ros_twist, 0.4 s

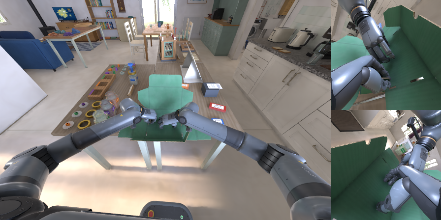R 555 20 840, 27 5 -96, -5 100 4, 60, tips 16 7 123, 27 84 124, 6 85 125, -16 85 121. L 574 135 855, 25 15 -96, -36 93 5, 0, tips 16 -37 124, 24 -51 123, 6 -52 125, -13 -53 122. Base. Head 4 45. Camera 126 5 1422, 70 5 -71, 7 -100 0

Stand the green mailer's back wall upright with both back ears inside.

right_twist: {linear: {x: 0.000, y: 0.000, z: 0.000}, angular: {x: 0.00, y: 0.00, z: 0.00}}
right_gripper: {position: 0.058}
right_thumb: {thumb_x: 0.000, thumb_y: 0.000, thumb_z: 0.000}
right_index: {index_x: 0.000, index_y: 0.000, index_z: 0.000}
right_middle: {middle_x: 0.000, middle_y: 0.000, middle_z: 0.000}
right_ring: {ring_x: 0.000, ring_y: 0.000, ring_z: 0.000}
left_twist: {linear: {x: -0.008, y: -0.001, z: -0.015}, angular: {x: -0.06, y: -0.16, z: 0.03}}
left_gripper: {position: 0.000}
left_thumb: {thumb_x: 0.000, thumb_y: 0.000, thumb_z: 0.000}
left_index: {index_x: 0.000, index_y: 0.000, index_z: 0.000}
left_middle: {middle_x: 0.000, middle_y: 0.000, middle_z: 0.000}
left_ring: {ring_x: 0.000, ring_y: 0.000, ring_z: 0.000}
cmd_vel: {linear: {x: 0.000, y: 0.000}, angular: {z: 0.000}}
head: {pan: 0.00, tilt: 0.00}
